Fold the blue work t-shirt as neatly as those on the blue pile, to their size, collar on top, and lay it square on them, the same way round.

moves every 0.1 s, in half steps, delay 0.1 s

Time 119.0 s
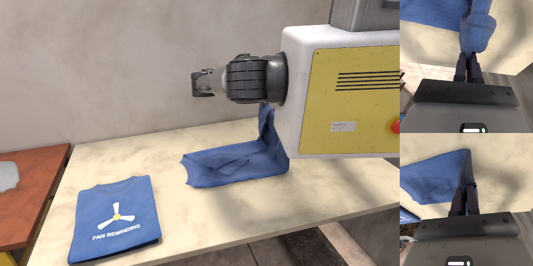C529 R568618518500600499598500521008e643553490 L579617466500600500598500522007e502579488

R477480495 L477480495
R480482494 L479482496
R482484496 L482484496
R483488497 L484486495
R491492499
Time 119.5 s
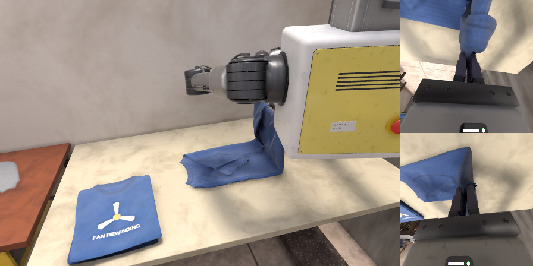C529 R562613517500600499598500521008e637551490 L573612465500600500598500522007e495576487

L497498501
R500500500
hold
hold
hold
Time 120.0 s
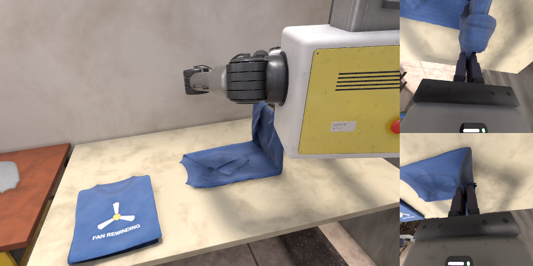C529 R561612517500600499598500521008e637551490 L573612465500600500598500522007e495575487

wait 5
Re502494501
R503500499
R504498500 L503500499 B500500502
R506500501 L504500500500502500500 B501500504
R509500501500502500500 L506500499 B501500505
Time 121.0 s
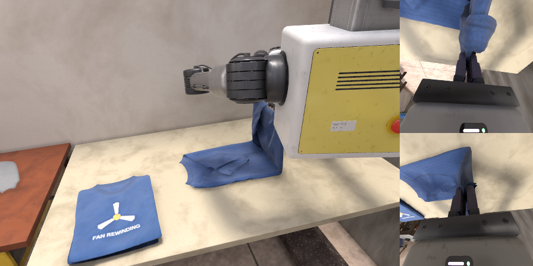C529 R561612517500600499598500522008e637550491 L573612465500600500598500522007e495575487

R512500500500504500500 L507500500500504500500 B501500506
R516500501500504500500 L508500498 B501501508
R518500502500504500500 L510500499500504500500 B501501509
R518498502500504500500 L510498499500504500500 B501500510
R521498501500504500500 L514498500500506500500 B502500512
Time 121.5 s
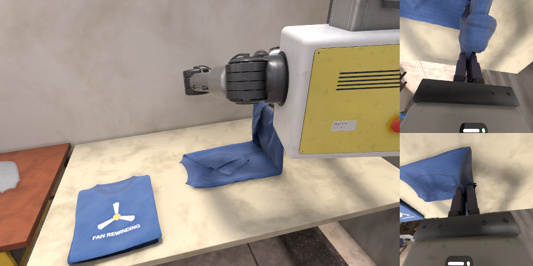C529 R561612517500600499598500521008e638550492 L573612465500600500598501522007e495576486

R526500500500504500500 L515500498500506500500 B502501513
R523500500500506500500 L513500499500506500500 B502501514
R525500501500506500500e525492501 L515500498500506500500 B502500515
R532500501500506500500e528488501 L520500498500506500500 B502500517
R535500501500508500500 L522500499500506500500 B503501518
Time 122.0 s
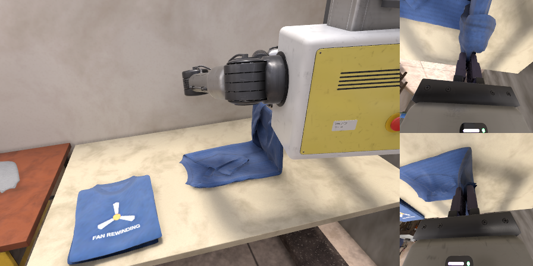C529 R561612517500600499598500521008e639549496 L573612465499600500598501522007e494576484

R533500500500508500500 L518500497500508500500 B503501519
R532498501500508500500 L520498498500508500500 B503500520
R538500503500508500500 L523500498500508500500 B503500521
R540502499498508499500 L524500496500510500500 B503501521
R538500500500508500500 L522500495500510500500 B503501522
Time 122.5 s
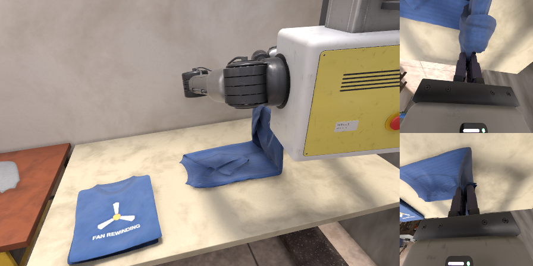C529 R562612517500600500598501521008e640548503 L573612465499600500598501522007e494576481

R538500500500510500500 L523500498500510500500 B503500523
R544498501500510500500 L527500498500510500500 B504500524
R545500500500510500500 L527500498500510500500 B504500524
R542500500500510500500 L524500496500510500500 B504500525
R543500499500510500500e540492499 L525500494500510500500 B504500525
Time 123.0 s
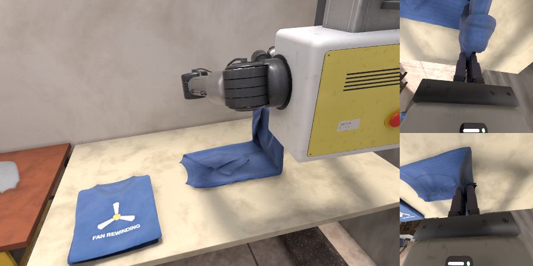C529 R561612517499600500598501521008e641547510 L573612465499600500598501522007e493577478

R545500500498510499500e543488499 L526500495500510500500 B504500525
R544500501500510500500 L527500498500510500500 B504500526
R545502500500510500500 L526500495498510499500 B504500526
R546500498500510500500 L525498494498510499500 B504500526
R545500500501510498500 L526500495500510500500 B504500526
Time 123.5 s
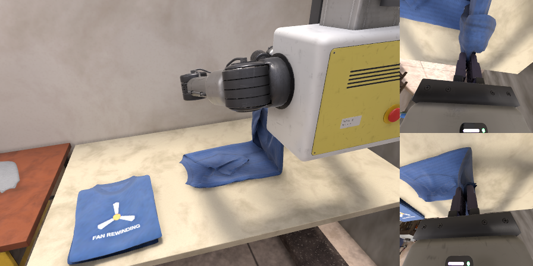C529 R561612517499600500598501521008e641546515 L573612465499600499598501522007e493576475

R544498501501510498500 L525500497500510500500 B504500526
R542498500500510500500 L525500497500510500500 B504500526
R545500500498510499500 L524500496500510500500 B504500526
R545500500498510499500 L526500495500510500500 B504499525
R542500500500510500500e540492497 L524500496500510500500 B504499525
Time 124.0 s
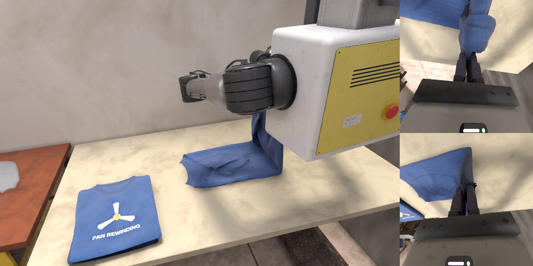C529 R561612517500600500598500522008e640545522 L572612465499600499597501522007e492576471

R542500500500510500500 L525500497500510500500 B504500524
R539500498500508500500 L522500495500510500500 B503500524
R536500499500508500500 L522498495500510500500 B503499523
R539500498500508500500 L524500496500510500500 B503499523
R538500500500510500500 L521500497500508500500 B504499522
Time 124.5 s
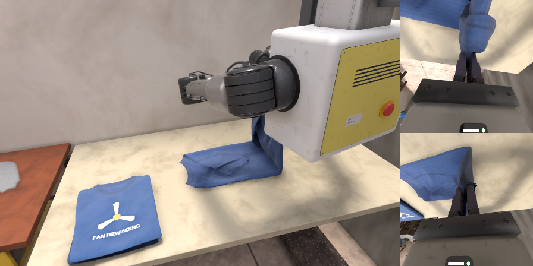C529 R561612516500600500598500522008e639544529 L573612464499600499598501522008e492576467

R533500500500508500500 L517500496500508500500 B504499521
R532500501500508500500 L518500497500508500500 B503499520
R532500501500508500500 L520500498500508500500 B503499519
R532500499500508500500 L518500497500508500500 B502499519
R528500501500506500500 L514500497500508500500 B502499517
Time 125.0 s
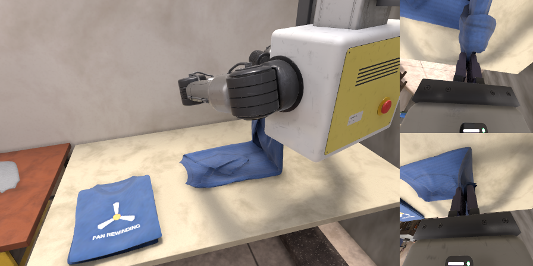C529 R561612517499600500598501522008e638544533 L573612465499600499597501522008e492576464

R525500501500506500500 L514500497500506500500 B502500516
R524500499500506500500 L514500497500506500500 B503500515
R522500499500506500500 L511498497 B502499514
R521500501e518492497 L513498499501504498500 B502499512
R521500501499504497500 L513500499501504498500 B502499511
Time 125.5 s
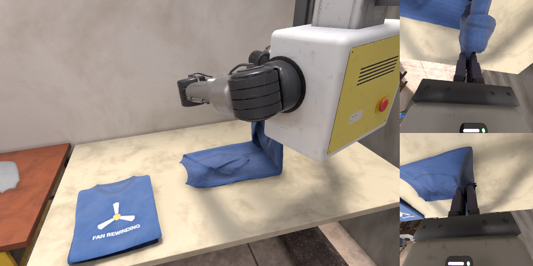C529 R561612516499600500598501522008e637544538 L572612465499600500597501523008e492576462

R513498499500504500500 L507500497500504500500 B501499510
R512500500500504500500 L506500499500504500500 B501500509
R512500500 L508500498 B501500507
R507500500500502500500 L504500498500502500500 B501500505
R509500501 L504500500500502500500 B501500504
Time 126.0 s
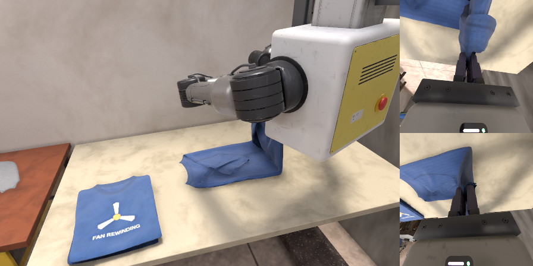C529 R560612516500600499597500522008e636544539 L572612464499600500597501523008e492576460

hold
L502500501
hold
hold
hold
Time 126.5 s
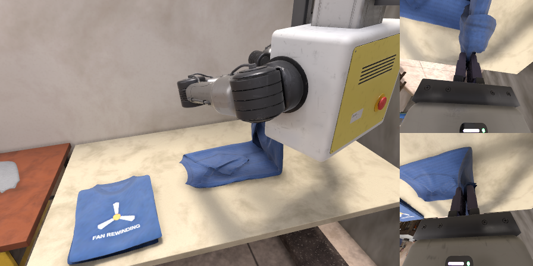C529 R561612516500600500597500522008e636544540 L572612465499600500597501523008e492576460

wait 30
R496502500 L493504500
R489504498501502498500 L485508498501502498500
R480508497 L479512496
R477512495 L477512495500502500500
R475516494 L474514496
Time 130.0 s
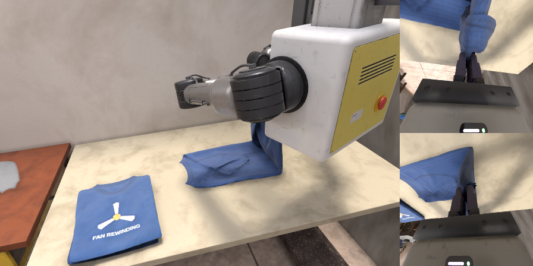C529 R558613516500600500598500522008e633544540 L570613464500600500598500522008e489577459

R473516495 L473516495
R468518494 L469520493
R467520493 L468520492
R466524490 L465522492
R465524492 L463526491
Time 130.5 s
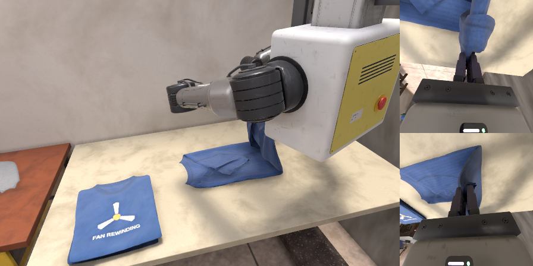C529 R550618514500600500598500521008e622548540 L562618463500600500598500522008e480579453

R463528491 L460528492
R460530492 L460530492
R459534491 L459532491
R457536490 L457536490
R457538490e453520492 L457538490
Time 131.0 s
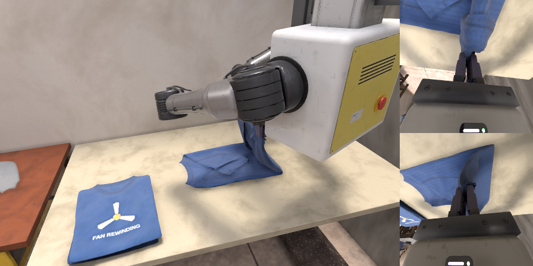C529 R540626512500600500598500522008e611554539 L551626460500600500598500521008e470582444

R457540490e448520489 L457540490
R456540491 L457542490
R457542490 L456542491
R457540490 L456542491
R457542490 L457542490
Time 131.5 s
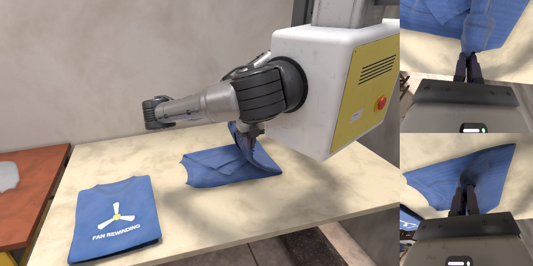C529 R529637510501600500598499522008e598560536 L540637458500600500598500521008e461586432

R456540491 L457540490
R459540491 L457540490
R460538492 L459538491
R463538491 L461538490
R463536491 L465534492e481498469
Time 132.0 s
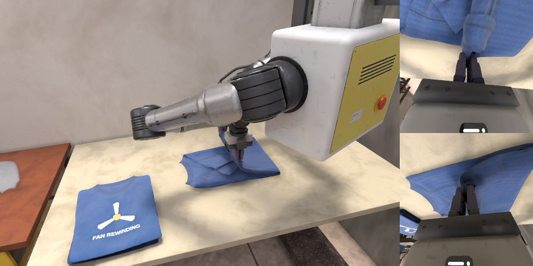C529 R518647507501600500598499522008e587568531 L529647455500600500598500521008e455588421

R465532492 L465532492
R467530493 L467530493
R468528494 L468528494
R471526494 L473526495
R474522493 L474524493
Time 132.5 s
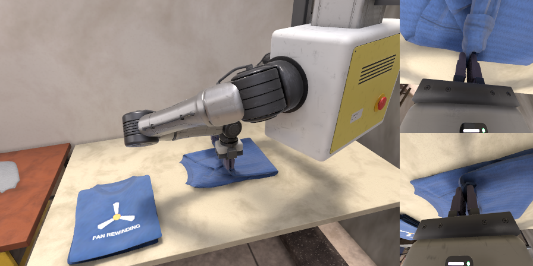C529 R510655506501600500598499522008e581574526 L521655454500600500598500521008e452588416

R475520494 L475522494
R478520493 L477518495
R482518496 L480516494
R482514498 L482514496
R485512498 L483514497
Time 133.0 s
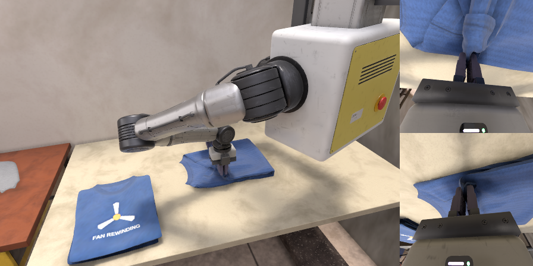C529 R503661504501600500598500522008e574579520 L515661452500600500598500521008e449588409

R486510496e486502489 L487510499
R492506497 L494506499
hold
hold
hold
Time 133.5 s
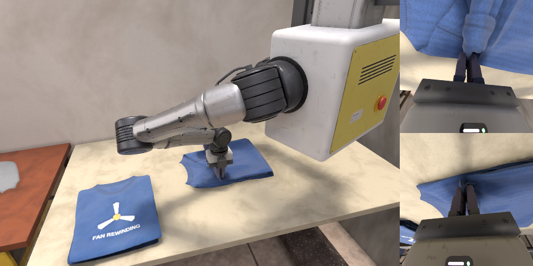C529 R501663503500600500598500522008e572579519 L512662452500600500598500521008e449588408

hold
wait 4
R494502499 L494502499
R487502499 L488504497498500499500
R482504496499500502500 L482504496
R478504493 L480504494
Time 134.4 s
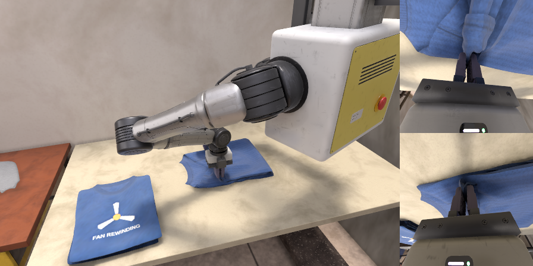C529 R500663503500600500598500522008e571580517 L511663451500600500598500521008e448588407

R479506496 L480506494
R479506496 L480508494
R482506496 L480508497
R484506495 L483506497
R488506497 L488504497e497492498
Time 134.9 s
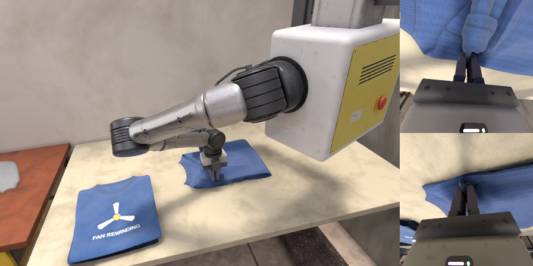C529 R495664502500600500598500521008e567582514 L506664450500600500598500522008e447587404

R491506499500500500512 L492504497500500500512
L496502500
hold
hold
R500500500502500501514 L500500500500500500514
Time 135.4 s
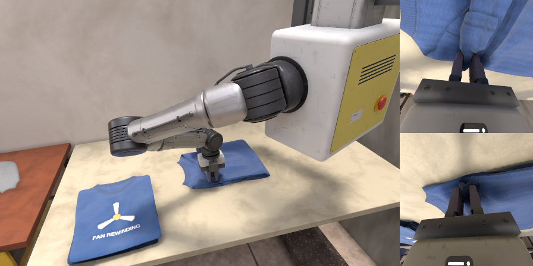C529 R493665502500600499598500521020e566583512 L505665450501600500598500522020e446586403

hold
hold
hold
R500500500500500500514 L500500500500500500514
hold
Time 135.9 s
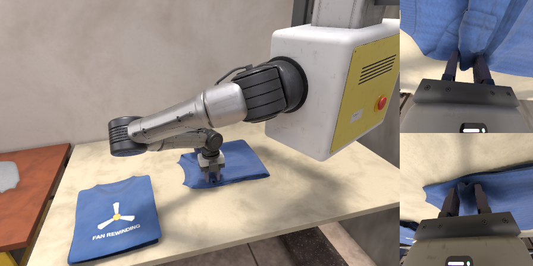C529 R493665502499600500598501521034e566583512 L504665450501600500598500522034e446586403

hold
hold
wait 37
R495498497499500502500 L494500501500500504500
R492498495498500503500 L490498501499500509500
R487498494499500506500 L486498500499500509500
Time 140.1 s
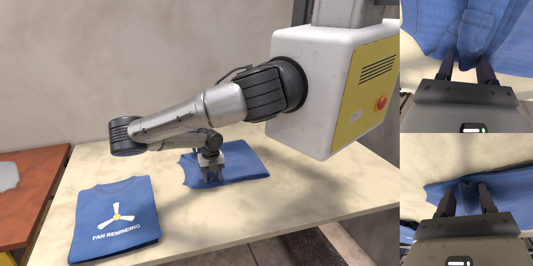C529 R492665502499600500598501521048e566583512 L504665450499600499598502522048e446586403

R486498496497500508500 L485498498499500509500
R484498495496500510500 L483498497497500508500
R483498497496500510500 L483498497496500510500
R482498496499500509500 L482498496498500511500
R480498494499500509500 L482498496498500511500
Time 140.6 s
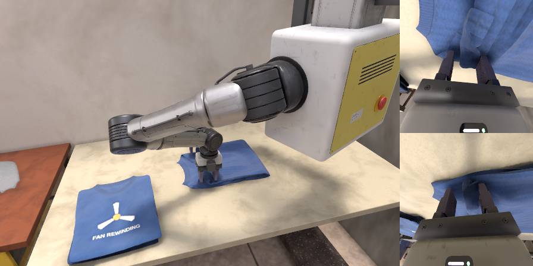C529 R488665501491600498597510521048e566584511 L499665450489599498597511521048e446585404

R478500493498500511500 L478498493498500511500
R477500495498500511500 L477498495498500511500
R477498495498500511500 L477498495497500508500
R475498494496500510500 L475498494497500508500
R474498496496500510500 L475498494498500511500
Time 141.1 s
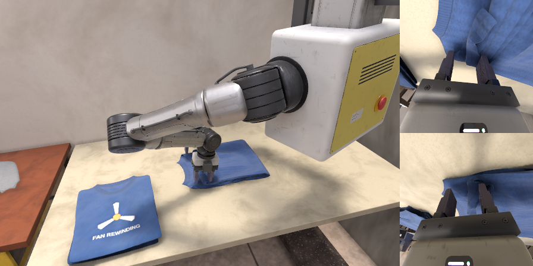C529 R483664499483598496596518521048e565585510 L494664448482598496596518521048e445584403

R474498496499500509500 L475500494498500511500
R475498494500500507500 L474500496
R475500494499500506500e483498485 L474500496500500504500
R475500494 L475498494499500506500
R477500495500500504500 L477500495
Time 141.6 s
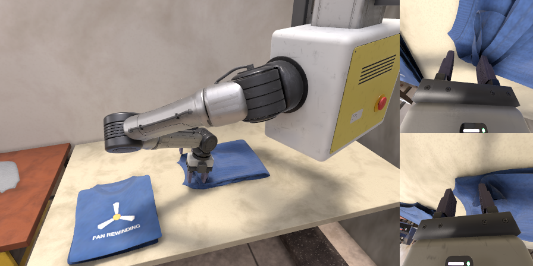C529 R476664498476597494595524521048e562586507 L488664447476597495595525521048e444582401

R478500493 L477500495498500503500e494488494
R480500494 L478500493e494488494
R480500494499500502500 L479500496
R480500497 L482500496501500503500
R483500497 L483500497
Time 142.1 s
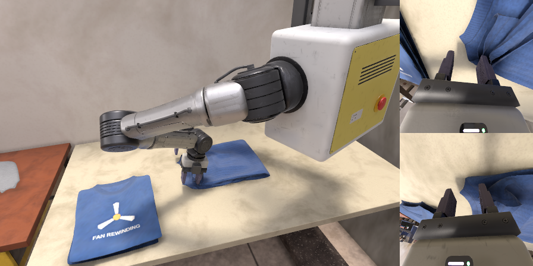C529 R471664497474596494594526521048e558587502 L482664446473596494594527521048e443580399

R486500496 L486500496
R491496499 L489496498
R496490500502500501503 L497490501501500498504
R499484502501500498500 L502484501
R502482501500500496506 L502482501500500496507
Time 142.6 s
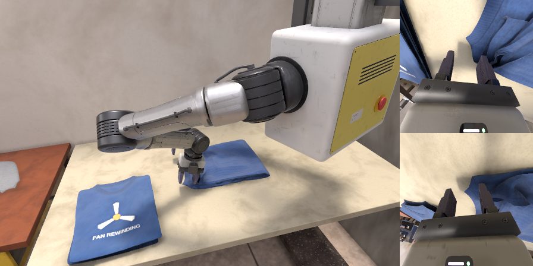C529 R468663496474596494594527521048e556587499 L480663445473596495594528521048e442579397

R503482499500500496500 L502482501501500494500
R504482500501500494506 L504482500501500491507
R510484504502500489500 L511484502502500489500
R514486504503500488504 L514486504502500489503
R523490505504500486500 L523490505504500486500
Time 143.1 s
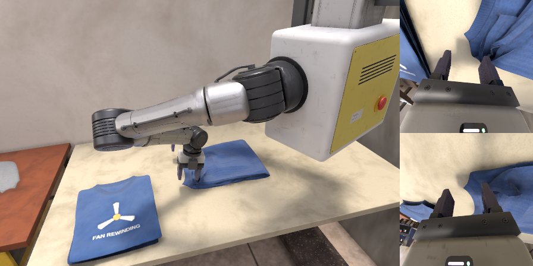C529 R470658496481598495596520521061e555584500 L481658446480598496596521521061e441576395

R533492507503500483503 L533492507503500483503
R541496509504500482500 L542496508504500482500
R543496510504500482500 L543498510504500482500e502502508
R539498510503500483500 L540500508503500483500
R531500507502500485500 L532500508501500487500
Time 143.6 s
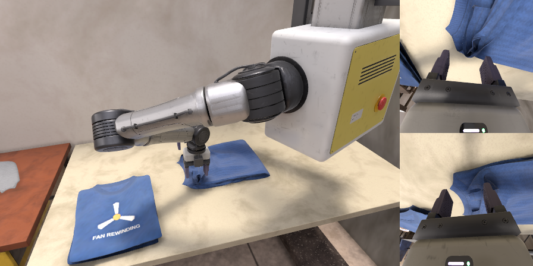C529 R480657499496600499598504521064e557580505 L491657448496600499598504521064e441576395

R518502504 L518500504501500491500
L506500501502500497503
hold
R500500500
hold
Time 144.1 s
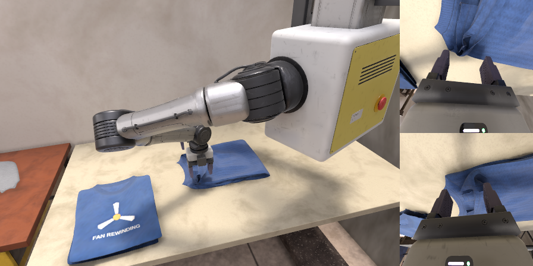C529 R482657499500600500598500521064e558580505 L494657448499600500598501522064e441577395

L500500500500500500503
hold
hold
R510500492496500502500 L506502513501500503500
R523500486492500505500e522492528 L513502525503500507500
R531502484491500506500e534494536 L522504533506500509500
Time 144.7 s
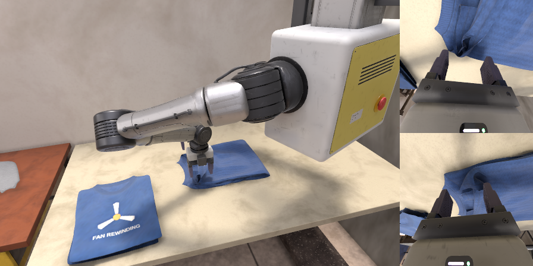C529 R483657498499600498598501521064e559580506 L494657450498600501598502522067e441578396

R533504485490500508500e539504536 L522504533507500511500
R529508480487500509500e539512532 L519508531509500513500
R525508483487500509500e534510526 L516510527507500511500
R521512485489500507500e531510519 L511514524505500510500
R516516486491500506500 L508516521504498512500
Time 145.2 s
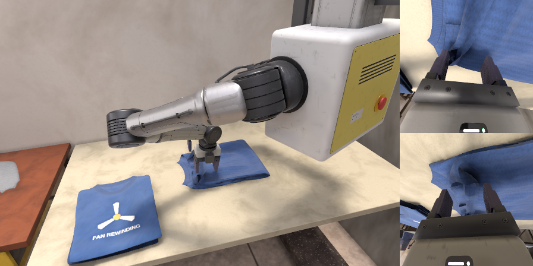C529 R491658494492599489597510521064e568581515 L499659457488599507597510522067e445581406

R512520489493502507500 L506518518504498509500
R508520491494502506500 L504520512503500507500
R506520494495500504500 L502520508503500507500
R501518494498500503500 L500518504501500506500
R496512495498500503500 L493510503
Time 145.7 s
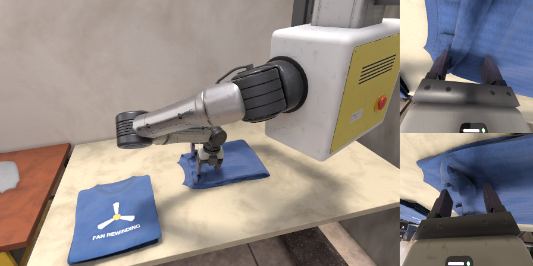C529 R493663491487598483597516519064e572585516 L500664461481598510596516523067e449586411

R489504495 L487504499499500502500
R482500496499500502500 L482500496
R482500496 L482500496501500503500
R482502496501500503500 L482500496501500503497
R480502494 L482500496499500502509
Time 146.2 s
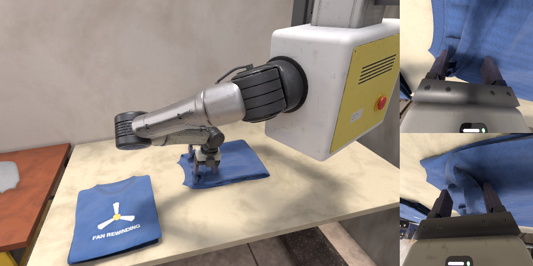C529 R490664490485597483596518519064e571587514 L497665461479597509596518523067e448586410

R477500495500502504500 L477500495498498503500
R477500495 L475500494
R479500496498500503500 L477500495500500504500
R477500495498500503500 L477500495500500504500
R474498496500500504500 L475500494500500504500e493488496
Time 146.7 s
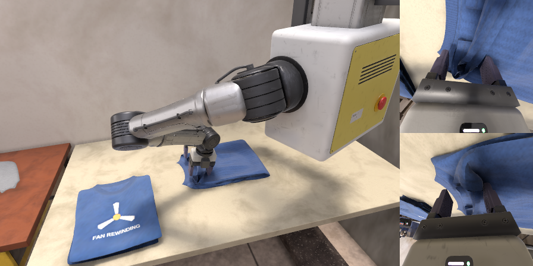C529 R484665489482597482596521518065e567588510 L491665459476597508595521523066e447584407

R473498495500500504500 L475500494500500504500
R475500494500500504500 L475500494500500504500
R477500495500502504500 L477498495500498504500
R478500493500502504500 L477498495500498504500
R477498495499500506500 L477498495497500505500
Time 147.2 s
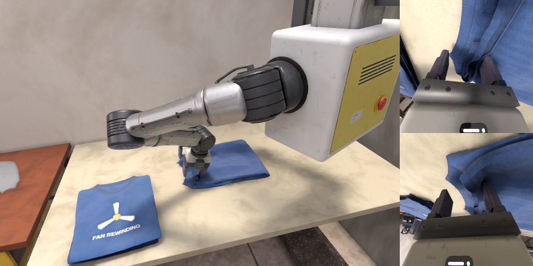C529 R478664488478596481595525518064e563589506 L485664458472596508594525524066e445582405

R477498495499500506500 L477500495497500505500
R479498496 L480500494
R482500496501502503500 L482500496501500503500
R482500496500500504500 L482500496500500504500
R483500497500500504500 L483500497
